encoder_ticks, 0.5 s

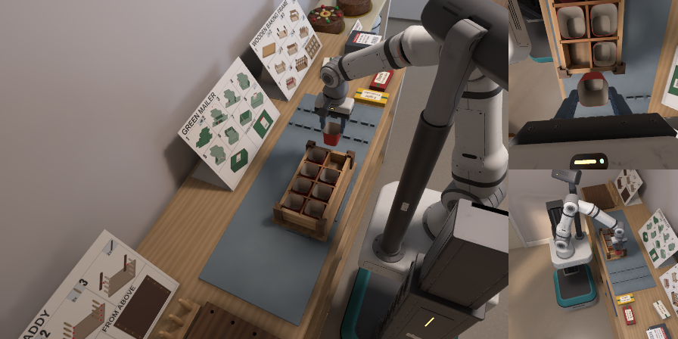R joints -69 13 115 0 51 69, 219 416 182, 1 2 -100, 0 100 2, 55. Torso joints 512. Base. Camera -560 184 1033, 49 37 -79, 43 -89 -15
1262,2195,3359,2047,2624,2831,55,512,0,0,2048

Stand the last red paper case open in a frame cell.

1194,2130,3464,2053,2585,2909,52,512,0,0,2048
